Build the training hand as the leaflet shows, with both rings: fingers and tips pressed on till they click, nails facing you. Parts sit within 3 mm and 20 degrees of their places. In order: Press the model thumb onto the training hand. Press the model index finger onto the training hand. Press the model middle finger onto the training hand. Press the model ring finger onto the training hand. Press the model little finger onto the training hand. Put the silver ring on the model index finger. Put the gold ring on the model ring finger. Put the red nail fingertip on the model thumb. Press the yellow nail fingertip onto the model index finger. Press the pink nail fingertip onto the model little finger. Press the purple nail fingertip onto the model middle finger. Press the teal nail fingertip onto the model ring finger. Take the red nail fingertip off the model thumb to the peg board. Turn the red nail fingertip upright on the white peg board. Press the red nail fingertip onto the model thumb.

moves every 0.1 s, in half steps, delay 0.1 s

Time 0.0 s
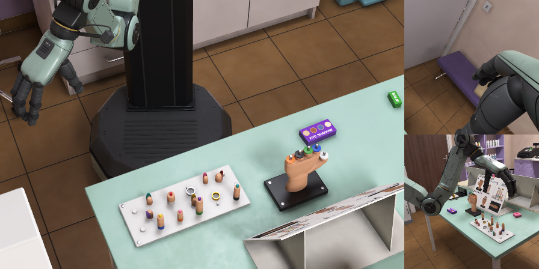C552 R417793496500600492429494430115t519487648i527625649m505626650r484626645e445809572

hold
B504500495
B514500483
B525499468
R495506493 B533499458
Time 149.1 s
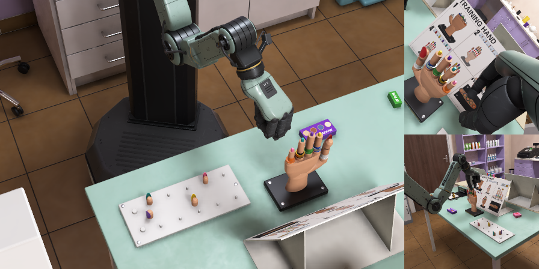C552 R539827502495600495563499423014t519533649i521579650m508553590r487549579e487829580

R451534487502534498500
R451536487502534498500
R453536489500534500500
R453538489500536500500
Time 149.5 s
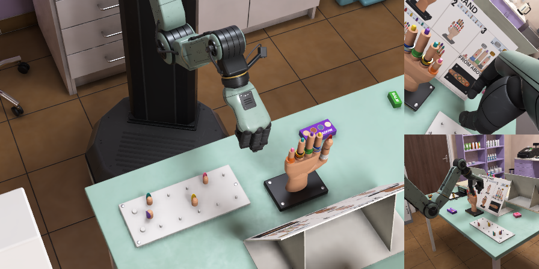C552 R529833500496600498543500410014t519533649i521579650m508553590r487549579e483832583

R455540487500536498500
R455540487500534498500
R455540487500534498500
R457542488500534498500
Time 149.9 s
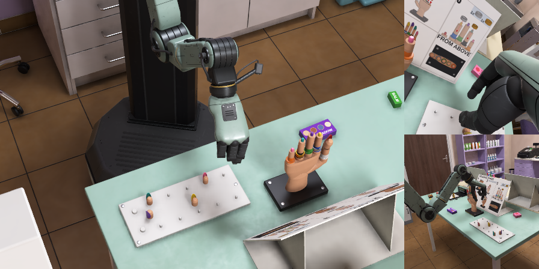C552 R518843497497600500514500401014t519533649i521579650m508553590r487549579e478836589

R457544490500534498500
R455546489500534498500
R455546487498530498500
R457548486498524500500
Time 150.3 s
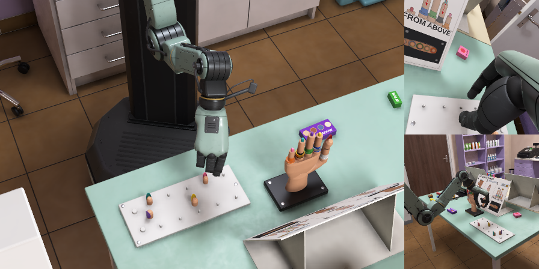C552 R508853494500600501488501401014t519533649i521579650m508553590r487549579e475838593

R461548488500516500500
R467544490500508500500
R473542490
R478538491
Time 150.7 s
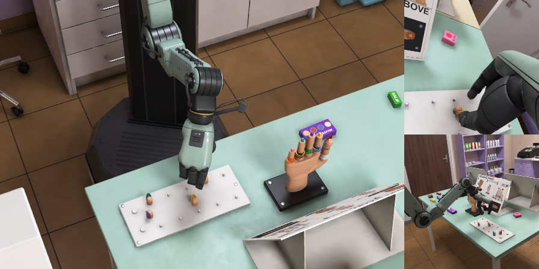C552 R499864491500600501477501403014t519533649i521579650m508553590r487549579e472839595

R486526493
R494512498
hold
hold
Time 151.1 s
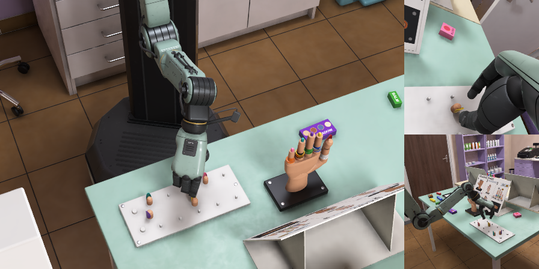C552 R497868490500600501477501403014t519533649i521579650m508553590r487549579e471840596

hold
R500514494
R499530490
R497536488
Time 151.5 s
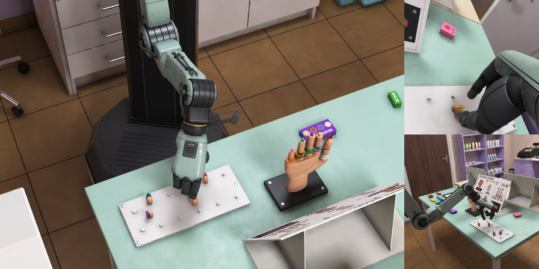C552 R497872489500600500477500403014t519533649i521579650m508553590r487549579e471840596

R497538490
R498534494
R500528498
R500524500
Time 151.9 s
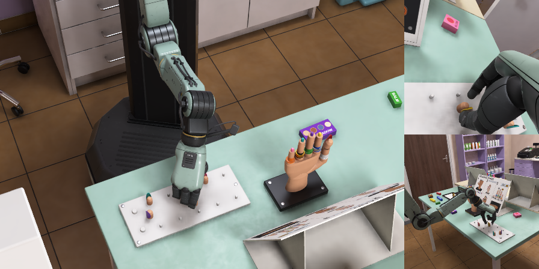C552 R496879487500600501477501403014t519533649i521579650m508553590r487549579e470840596

R500520500
R500510500
hold
hold
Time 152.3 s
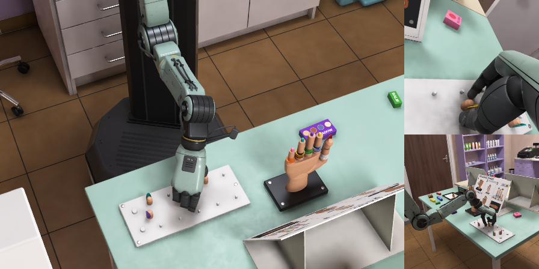C552 R497882487500600500477500403014t519533649i521579650m508553590r487549579e470840597

Rt501502500i500497500
Rt501505500i501494500
Ri500493500
Rt500505500i501493500
Rt500505500i501493500
Ri501493500
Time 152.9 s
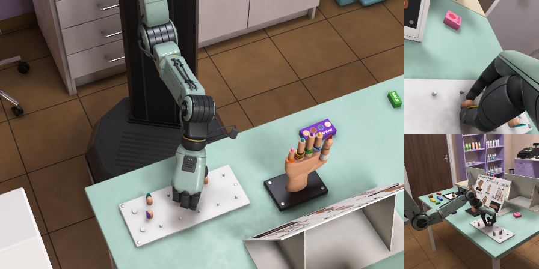C552 R497882487500600500477500403006t520538649i521573651m508553590r487549579e470840597

Rt500504499i500494498m500500499
Rt501509497i501490496m500500496r500500497
Rt501514495i502487494r500500496
R500494500m500500496
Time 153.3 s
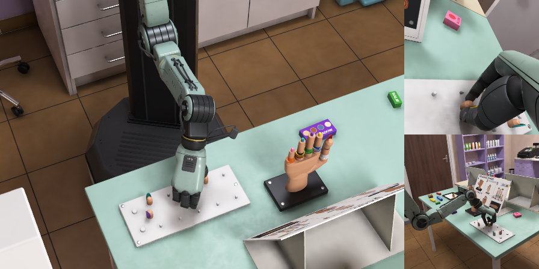C552 R497882487500600500477500403004t520539649i521570650m508553587r487549578e470840597

R500490500500504500500t501514496i502487496m500500496r500500497
R500492500500520500500m500500496r500500497
R500496500500536500500i502486496m500500496r500500497
R500500500500554500500t502513496m500500496r500501497
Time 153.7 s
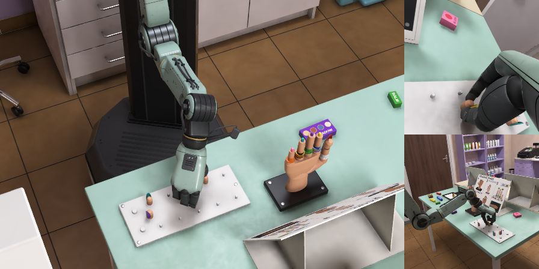C552 R497880487500600500467500406003t519540648i521570651m508553582r487549574e472839595

R500502500500564500500r500501497
R500500498500558502500m500500497r500501497
R500498498502546502500m500500497r500501497
R500502500502526502500
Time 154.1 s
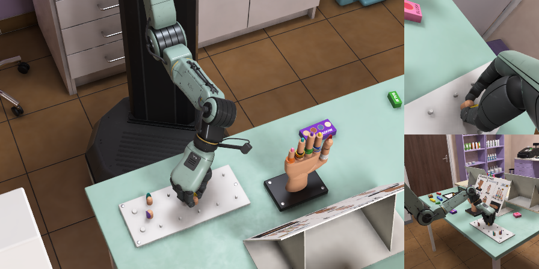C552 R496880487500600500430500428003t519540648i521570651m508553578r487550570e478835588

R500506502
R500506500500500500500t503513496m500501499r500501499
R500506500
hold
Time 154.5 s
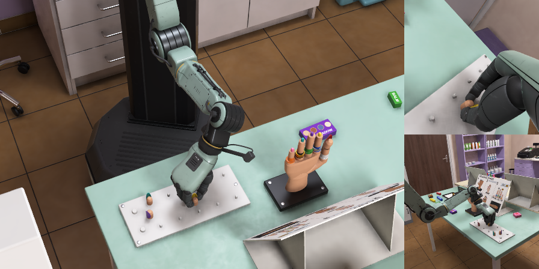C552 R496881487500600500425500434003t519540648i521570651m508554576r487551568e479835587

hold
hold
Rt502510498i502490497
Rt501503499i501496499
